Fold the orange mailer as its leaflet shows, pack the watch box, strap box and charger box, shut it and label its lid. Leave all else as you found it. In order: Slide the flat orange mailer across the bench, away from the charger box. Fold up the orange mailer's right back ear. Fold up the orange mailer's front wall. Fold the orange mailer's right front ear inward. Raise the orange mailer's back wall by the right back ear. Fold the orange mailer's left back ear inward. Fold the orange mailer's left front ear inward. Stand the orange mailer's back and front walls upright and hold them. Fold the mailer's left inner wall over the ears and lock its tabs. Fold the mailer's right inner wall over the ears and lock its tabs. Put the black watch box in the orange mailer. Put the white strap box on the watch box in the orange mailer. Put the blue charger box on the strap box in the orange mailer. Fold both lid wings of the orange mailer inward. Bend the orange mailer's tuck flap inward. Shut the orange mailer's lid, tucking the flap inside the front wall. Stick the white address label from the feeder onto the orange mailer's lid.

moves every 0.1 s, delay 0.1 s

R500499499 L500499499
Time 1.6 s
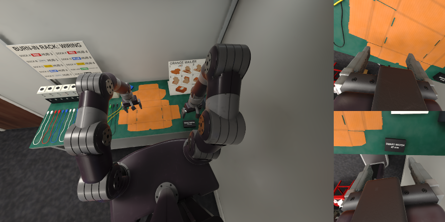C560 R540668340500600499595500532094e539546312 L440680357500600499595500532094e443569312

B496503495
B487512484
B477523469
B468532458
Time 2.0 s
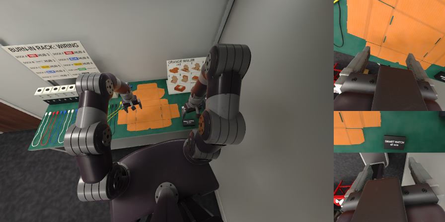C560 R540669338500600499595501532094e538546309 L439681355500600498595501532094e442569309

B463537452
B463537452
B468532457
B478522470
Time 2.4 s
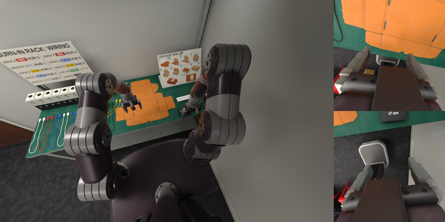C559 R540668341500600500595500532094e539546315 L440680358500600500595500532094e443570315

B489511485
hold
hold
hold
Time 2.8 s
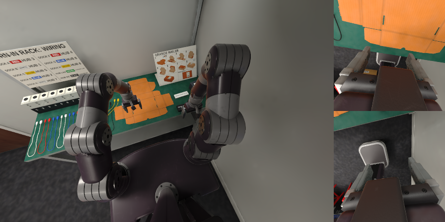C560 R540668340500600499595500532094e539546312 L440681357500600499595500532094e443570312

hold
hold
hold
hold
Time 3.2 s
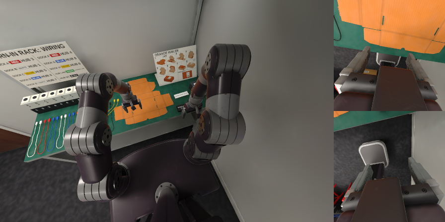C560 R540668340500600499595500532094e539546313 L440680357500600499595500532094e443569313

hold
R494502509501500500494 L494501503501500500494
R488505518503500501483 L488502506503500501483
R480509530505500501500 L483504509504500502500
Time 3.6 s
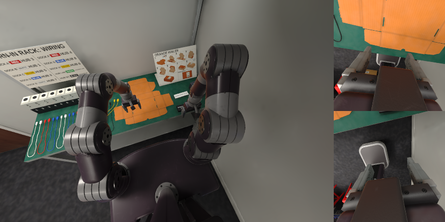C560 R538669344499600501595500532077e537548315 L437681358500600501595500532077e441570313

R475512540506500502485 L479505512505500502484
R470514548507500502500 L473506516507500502500
R467515553508500503485 L469507519508500503482
R465515555508499503500 L464508520509500503500
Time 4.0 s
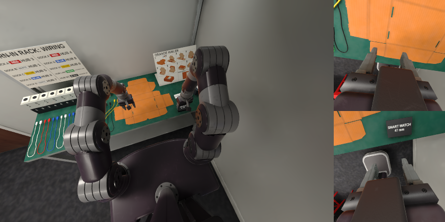C560 R526676364497599510595500532047e531556326 L426684365496599510595500532043e436574314

R465515556509499503485 L462509522510500503481
R465516555509500503500 L461509523510500504500
R465516556509500503485 L461509523510500504483
R466515556509500503500 L462510524510500504500
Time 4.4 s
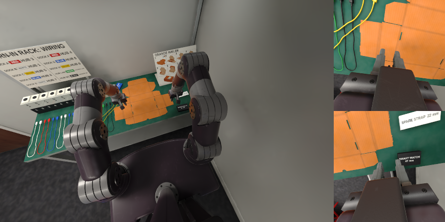C560 R511683388494598520595499533017e524569337 L410689375492597523595500532003e428582316

R466516556509500503483 L464512525511500504495
R466517555509500503500 L470517526510499504500
R468520554510500503500 L476522526509499504500
R475527548510500503500 L485522522507500503500
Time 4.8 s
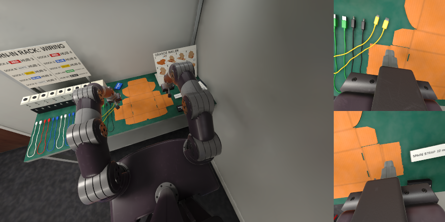C560 R496692411490594531595499532000e517588346 L397697386487593535594501533000e422595318

R481531541510499503500 L493519517505500502500
R488527529508499503500 L497513512504500502500
R494518517506500502500 L498509507503500501500
R499508507 L499503503
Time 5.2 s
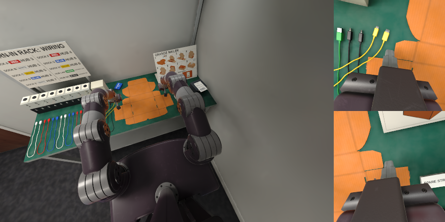C560 R490703424487591540595499533000e514606349 L394704392485590540594501533000e421605319

L500500500
R501498500
hold
hold
R500499499
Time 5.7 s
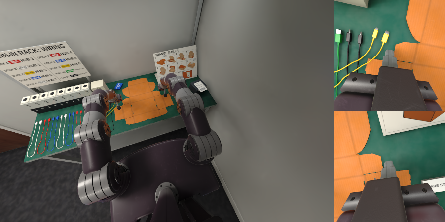C560 R490704425487590541595499532000e514607350 L394704392485590540594501533000e421606319

hold
L501498498
hold
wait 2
R500505499 L500505499
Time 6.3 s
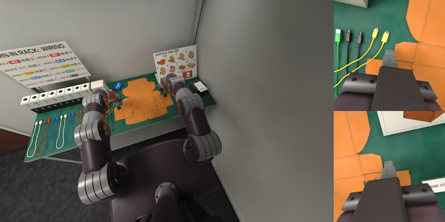C560 R490704425487590541595499533000e514607350 L394704392485590540594501533000e421606319

R501516499 L499516500501501501500
R501521499 L499521500
R500516500 L500517500
R500509499 L500511500
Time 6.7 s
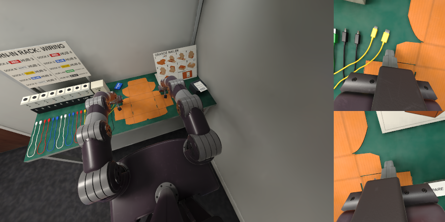C560 R490711425487590541595499533000e514615350 L394711393485590541595501532000e421613319

R500505498 L500506499
R501503498 L500504499
R501502499 L501503499
R500501500
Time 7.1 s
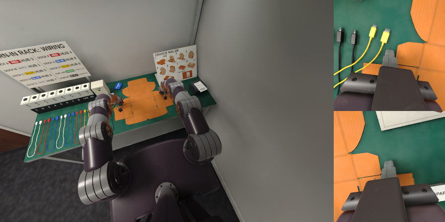C560 R490713426487590542595499533000e514617350 L394713393485590542595501532000e421616320

R500502500
R501502497 L502502495499500499500
R503502490498500500500 L503503489497500499500
R505503481495500499500 L506504480495500498500
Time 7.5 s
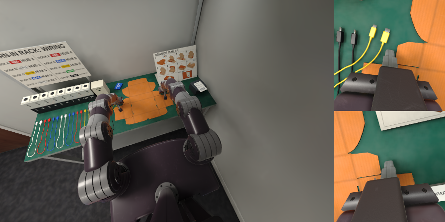C560 R490713425487590542595499533000e514616350 L394713393485590541595501532000e421615319

R508505471493500498500 L509506470493500498500
R511506462491500497500 L511508462492500497500
R514507454488500496500 L513509455490500496500
R514508452488500496500 L514510451487500496500
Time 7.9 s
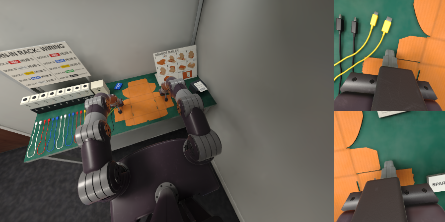C560 R493713415489593535595499533000e515607349 L397713383487593535595501532000e421607318

R514508453487500496500 L515510449487500496500
R514508451486500496500 L515510451488500496500
R513507454487500496500 L514509453487500495500
R511506461490500497500 L512507458488500496500
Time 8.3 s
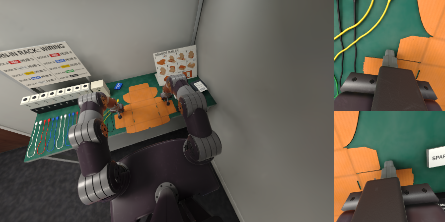C560 R498714398493597522595500533000e515599346 L402713366491597524595501532000e421598316

R508504473493500498500 L510505468490500497500
R505503481493501498500 L506505480
R503503489
R501503494498500499500 L502504492497500499500
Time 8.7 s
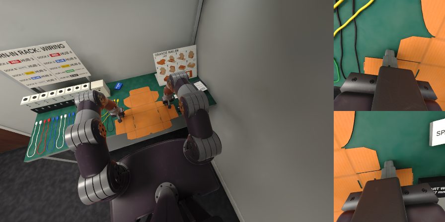C560 R501714390495599515595500532000e515597346 L404714358494598516595501532000e421596316

hold
hold
hold
L502504495
R502499497 L504496493498500499510
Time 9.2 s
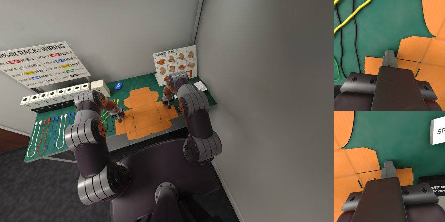C560 R501714390495599515595500532000e515597346 L404714358494599515595501532000e420596316

R504490501497500499500 L509478490497500498508
R504481506496500501514 L518465486497500499520
R501477507493500505500 L535476475496500499500
R496481504490499511530 L547492466496500499536
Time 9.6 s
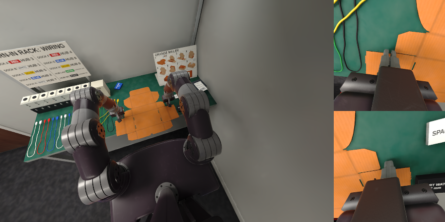C560 R502709392495599510595502532014e518594347 L410705353496599512595500532022e426585314

R490487503489499520500 L552498463496500498500
R486492502492500526518 L552499463496500498518
R484494502499503529500 L552499462496500498500
R483495501504506530518 L552499461497500498518
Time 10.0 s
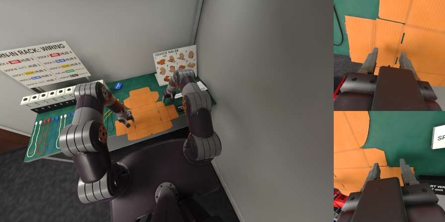C560 R497704393466594497589533530057e526597349 L432704338497600506595500532061e439579312

R483495501507508529500 L552499461497500499500
R486496501506507524500 L549506463497500499510
R492501500504504514500 L540521470497500498500
R496506499 L527530479
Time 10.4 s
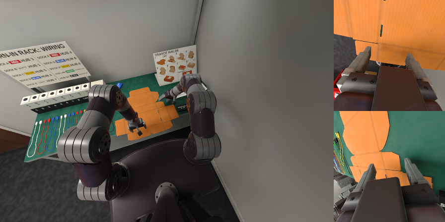C560 R491703394435576508575561525075e532603349 L452705324498600502595501532090e453581308

R497507499 L512527489
R498504499 L503520496
L499517498
R497500497 L499514498
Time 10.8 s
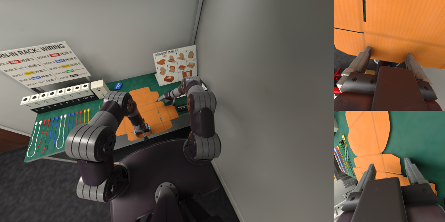C560 R490705394434574509574563526075e532606348 L457716320500600501595500532090e456590308

R489500495 L500507498
R482500493 L500502499
R479499492
R482498494 L499495499
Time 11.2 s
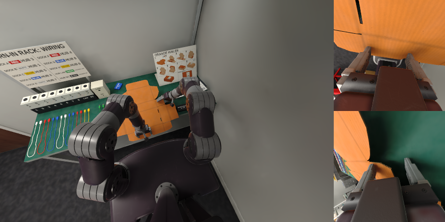C560 R485706392434574509574563525075e528605347 L457719320500600501595500532090e456592309

R490499496 L499482499
L497474508
L491479527
L485485543
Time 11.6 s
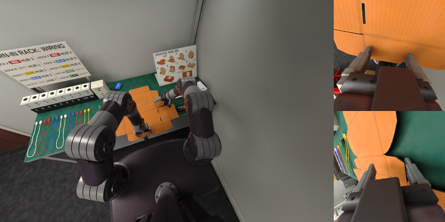C560 R481706391434574509574563525075e526605347 L456711323500600501595500532090e454585311

L483487551
L483490550
L484497545
L487505535
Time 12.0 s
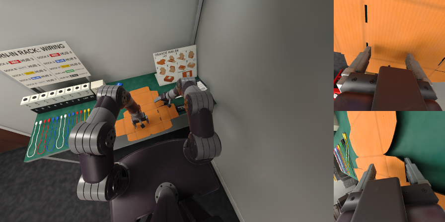C560 R481706391434574509574563525075e527605347 L449707344500600500595500532090e448587315

L493512518
L498515505
R498498498 L500513499
R497498498 L500509498
